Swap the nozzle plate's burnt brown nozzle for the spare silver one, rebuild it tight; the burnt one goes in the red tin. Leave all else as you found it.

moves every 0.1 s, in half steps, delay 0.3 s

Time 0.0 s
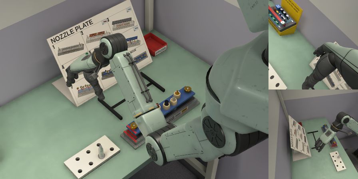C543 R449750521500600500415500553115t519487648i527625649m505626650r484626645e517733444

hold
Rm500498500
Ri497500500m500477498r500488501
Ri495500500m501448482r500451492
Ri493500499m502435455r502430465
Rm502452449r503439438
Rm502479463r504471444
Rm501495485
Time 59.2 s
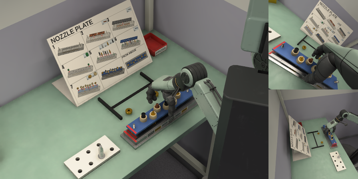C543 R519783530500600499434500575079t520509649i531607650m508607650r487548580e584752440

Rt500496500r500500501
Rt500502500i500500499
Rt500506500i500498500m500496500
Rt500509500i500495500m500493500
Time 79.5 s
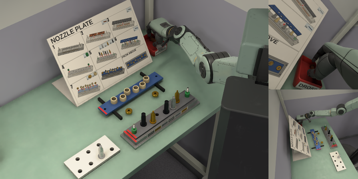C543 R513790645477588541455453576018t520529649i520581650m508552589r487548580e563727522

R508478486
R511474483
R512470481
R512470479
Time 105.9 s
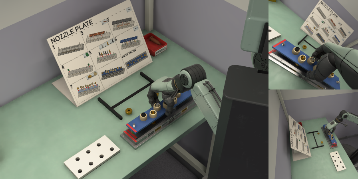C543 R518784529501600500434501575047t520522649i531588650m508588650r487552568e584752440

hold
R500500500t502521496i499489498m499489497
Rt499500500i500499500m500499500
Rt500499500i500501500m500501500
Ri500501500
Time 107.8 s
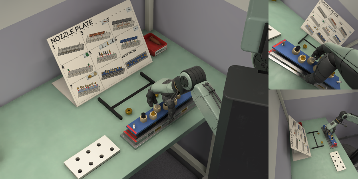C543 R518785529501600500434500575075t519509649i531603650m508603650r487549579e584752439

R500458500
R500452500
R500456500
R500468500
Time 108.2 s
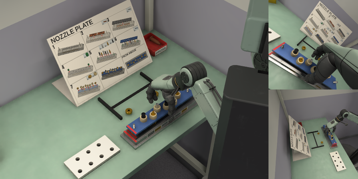C543 R518779529500600500434500575075t519509649i531603650m508603650r487549579e584752440

R500482500
hold
hold
hold
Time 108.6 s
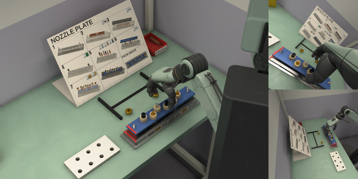C543 R518771529500600500434500575075t519509649i531603650m508603650r487549579e582752443

Ri499501500m500499499
Rt500495501i497506501m499486495
Rt500487501i493514500m498464478
Rt500481499i492517499m499456457
Rt500484498i492515497m501466453
Rt500490498i495508498m501485466
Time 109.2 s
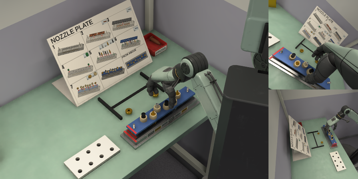C543 R518771529501600500434500575075t519508649i530605651m508599649r487549579e581752444

hold
Rm500498492
Rm500500495
R493500502t500503501i500492502
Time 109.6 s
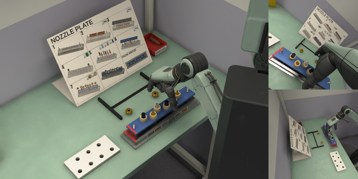C543 R518771529501600500434500575082t519487648i520624649m508553596r487549579e581752444

R482498506t500507501i500489501
R463496512t500510501i500487501
R441496517t500511500i500489500
R427496522t500510500i500490500
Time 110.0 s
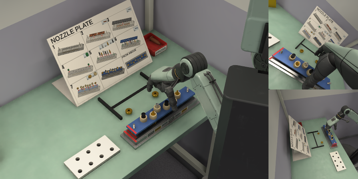C543 R517771530501600500434500575080t519488648i520621650m507553590r487549579e581752444

R419496526t500510500i500489500
R425496525t500511500i500489500
R437496519t500512500i500489500
R451502515t500511500i500489500
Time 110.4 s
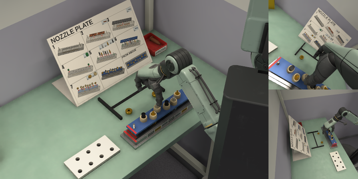C543 R504770534501600500434501575059t519502649i520605650m507553590r487549579e575751452

R457512512t500511500i500489500
R469526511t500510500i500495500
R478536508500500503500t500510500i500495500
R490546503t501509499i501489498m500500499r500500499
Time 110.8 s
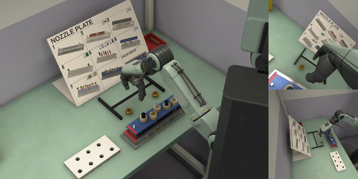C543 R491770538501600500434501575038t519515649i520592650m507553590r487549579e566749460

R498550499t500498500i499499500m501500500r500499501
R501544498t500499500i499501500
R500532500t500504500i500497500r500500501
R500520500t502522495i503480495m500500497r500501497
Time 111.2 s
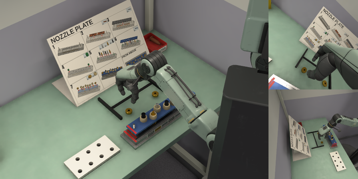C543 R486779539501600499434501575022t520527648i520582649m508552589r487549579e565749461

Rt500501500i500501500m499500500r500501500
Rr500500501
hold
Rm500500501
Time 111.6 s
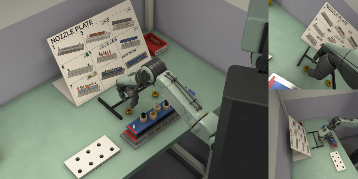C543 R486785539500600500434500575008t520536647i521573647m508553588r487549578e567749459

R502504501t500502500i500499500
R502514501t500507499i500494499m500500498r500500498
R500526500t500502500i500499500m501500500r500499500
R501538498t500504500i500498500m500500499r500500499
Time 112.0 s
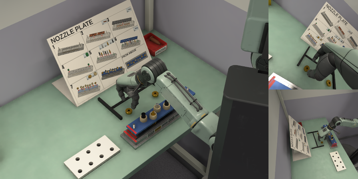C543 R486785539500600500434500575023t519526648i520585650m508553589r487549580e567749459

R501540498t500497501i500502501m500500501r500500501
R502534501
R502524501
R500518500t500499500
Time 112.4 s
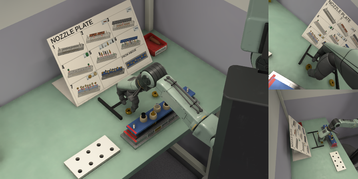C543 R487792539500600499434501575018t519531648i520583650m508552589r487548579e568750458

R500512500
hold
hold
Rt500502500i500498500
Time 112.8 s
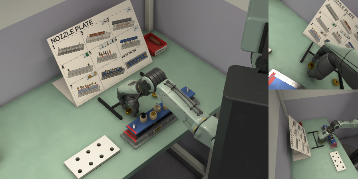C543 R487797539500600500434500575021t519528649i520584650m508552589r487548580e568750458

Rt500506500i500494500
hold
Rt500505500i500494500
Rt500502499i500497499
Rt501505499i501494499m500500499r500500498
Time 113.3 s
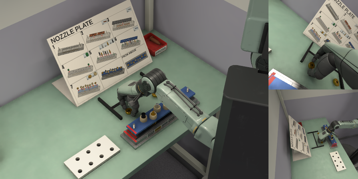C543 R487797539500600500434500575016t519532649i520581650m508552589r487548580e568750457

Rt501510497i502490497m500500496r500500496
Rt501511497i502489497
Rt501511497m500500496r500500496
R501494498m500500496r500500497
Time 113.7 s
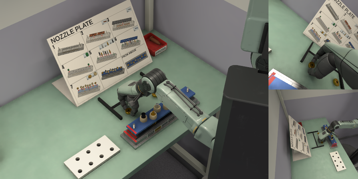C543 R487797539500600500434500575011t520534648i521577650m508552589r487549579e568750457

R501486498m500500496r500500497
R500476500m500500496r500500497
R500470500
R500464500m500500496r500501497
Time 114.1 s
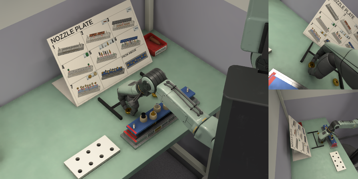C543 R487796539500600500434500575010t520535648i521576650m508553583r487549574e569750457

R500464500
R499472502m500501497r500501497
R500482500
R500490500m500501498r500501498
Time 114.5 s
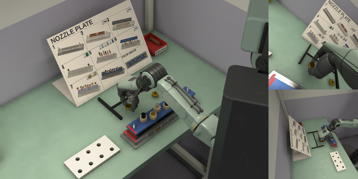C543 R487790539500600500434500575010t520535648i521576650m508553579r487549571e568750458

hold
hold
R500486500500492500500r500501499
R500470500500484500500
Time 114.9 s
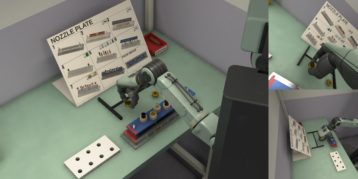C543 R487786539500600500434500575011t520535648i521576650m508554576r487550568e567750459

R500454500500478500500
R501446498500474500500
R502448494500474500500
R502456484500476500500
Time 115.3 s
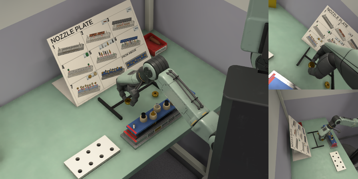C543 R487783539500600500430500571011t520535648i521576650m508554575r487551567e567749460

R504470472500478500500
R507480462498476499500
R509492449498472499500
R512498439497468500500
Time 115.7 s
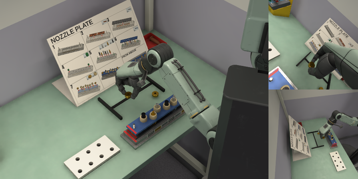C543 R487771537500600501416499555011t520535648i521576650m508554575r487551567e565748463

R513500431497466500500
R513500429500464500500
R511502427500464500500
R512504433497466500500
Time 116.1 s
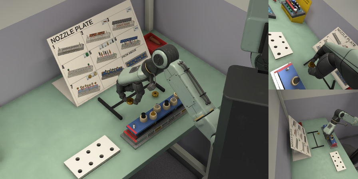C543 R489770527500600501408500538011t520535648i521576650m508554575r487551567e568749460

R508512448497472500500
R504520465498478499500
R502522481498486499500
R502520494
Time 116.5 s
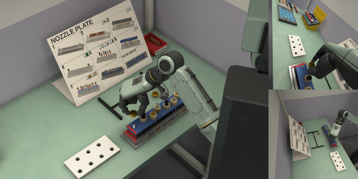C543 R492770510499600501400499510011t520535648i521576650m508554575r487551567e573751454

R501512498497498500500
hold
Rt502510498
hold
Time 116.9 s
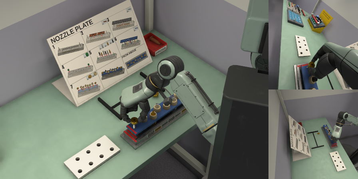C543 R493775507500600500400500501011t520535648i521576650m508554575r487551567e575751451

hold
R499500502
R499502502
R500508500
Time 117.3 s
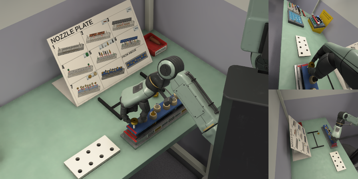C543 R493775506500600500400500501011t520535648i521576650m508554575r487551567e575751451

R500514500
R500516500
R501516498
R501514498
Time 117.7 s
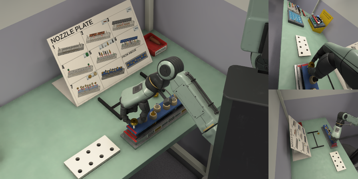C543 R492776507500600500400500501011t520535648i521576650m508554575r487551567e575751451

R500512500500502500500
R500508500500514500500
R500502497500528500500
R501500498503546500500
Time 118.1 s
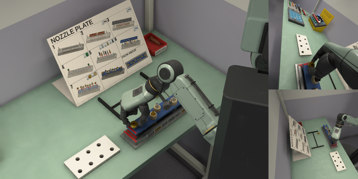C543 R492780507500600500400500501011t520535648i521577650m508554575r487551567e576751450

R501500498502560501500
R501500498500564500500
R500500500500562500500
R500500500502540501500
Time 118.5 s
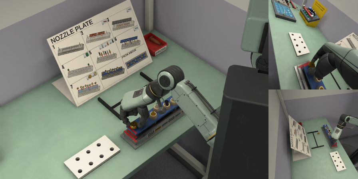C543 R492780507500600500404500527011t520535648i521577650m508554575r487551567e579752446

hold
hold
R478500496t502508498i501492498
R464502487t501503499i500497499
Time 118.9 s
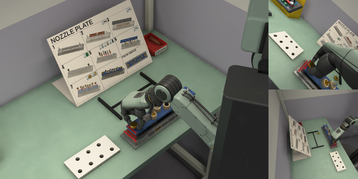C543 R492780506499600500420500559011t520535648i521577650m508554575r487551567e583752442

R488500476500500500500t502502500i500502501
R525500474
R546502506m500500502r500499501
R545500540t499499500i499501500m500499505r500498505
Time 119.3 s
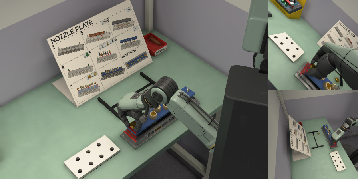C543 R489780504500600500419500559011t520533649i522572648m508554575r487551567e582752443

R514502554
R475504539i500488498
R453502499i501495499m500500503r500500502
R456500458i500499500m500499504r500499504
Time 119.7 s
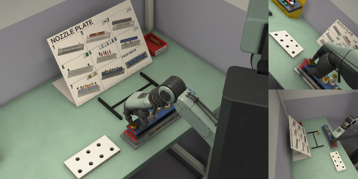C543 R495780506499600501419499559016t520535649i521587652m508553577r487550568e586752440

R489498446t506505500i500502500
R526498460t510511499m500500503
R547500501m500500502r500500501
R544500542t501501500m500500503r500500502
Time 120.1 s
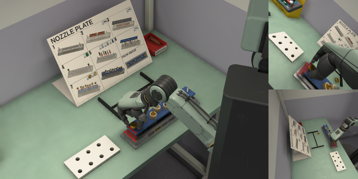C543 R489781505500600500419500559019t514526649i521576650m508552583r487549574e581752444

R513504555t499499500i499492499
R474502540i500488498m500501502
R453498499i500496499r500500501
R456500458i499500500m499501502r500500501
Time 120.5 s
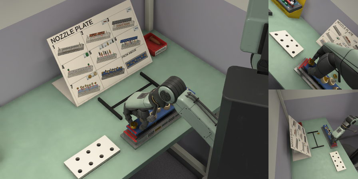C543 R496780507499600500419499559014t521535648i520584651m508552586r487548577e586752440

R489500446i500502501r500500501
R526498460t509511499
R547500501r500500501
R544500542t501501500
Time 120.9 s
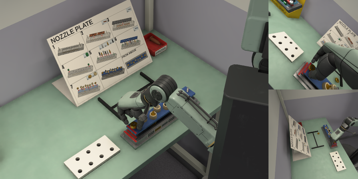C543 R489781505500600500419500559020t515526649i521577650m508553588r487548578e581752444

R513504555t499499500i499493498
R474502540i500489497
R454500497i500496499
R456500458i500499500m500500501
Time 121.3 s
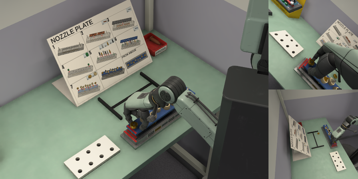C543 R496781507499600500419499559014t520535648i521584651m508553589r487548579e586752440

R489498446t506505500i500501500
R526498460t510511500i500501500
R547502501
R544500542t500501500r500500501
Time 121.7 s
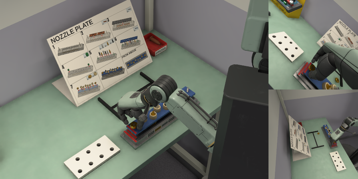C543 R489781505500600500419500559020t514526649i521577650m508553589r487548579e581752444

R513502555i499493499
R475502539i500489499
R454500497i499496500
R456500458i500499500
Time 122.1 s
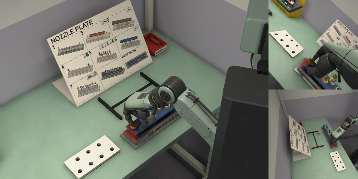C543 R496781507499600500419499559014t521535649i521584651m508553590r487548579e586752440

R489500446i500501500
R526498460t510510499
R547500501t504506499
R544502542t501501500
